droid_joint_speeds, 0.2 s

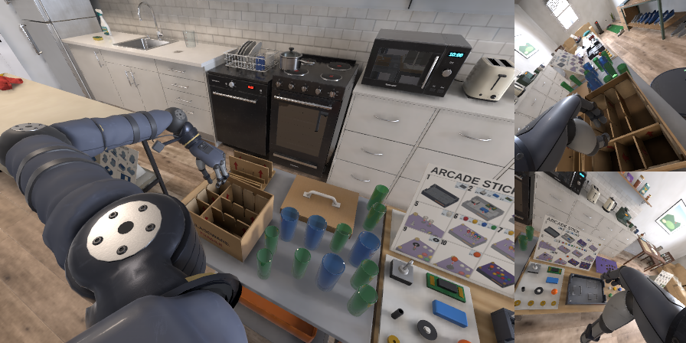R joints 108 57 -68 122 -95 101 -118, 450 -217 1271, 0 0 -100, 100 0 0, 96, tips 15 -12 123, 21 106 124, 4 106 125, -13 107 122, -28 104 102. L joints 92 112 -107 89 133 -73 -92, 279 558 978, 1 -8 -100, -53 85 -7, 17, tips 15 -31 124, 23 -63 125, 7 -63 125, -10 -40 66, -22 -39 59. Torso joints 757. Base. Head 54 42. Camera 98 67 1475, 43 60 -67, 81 -58 0

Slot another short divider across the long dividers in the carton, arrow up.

[0.00, 0.01, 0.00, 0.01, 0.01, 0.00, -0.01, 0.00, 0.000, 0.000, 0.000, 0.000, 0.000, 0.000, 0.000, 0.000, 0.000, 0.000, 0.000, 0.000, 0.000, 0.000, 0.000, -0.01, 0.01, 0.18, 0.04, -0.09, 0.34, 0.65, 0.82, 0.000, 0.000, 0.000, 0.000, 0.000, 0.000, 0.000, 0.000, 0.000, 0.000, 0.000, 0.000, 0.000, 0.000, 0.000, -0.001, 0.000, 0.000, 0.00, 0.00, 0.00]
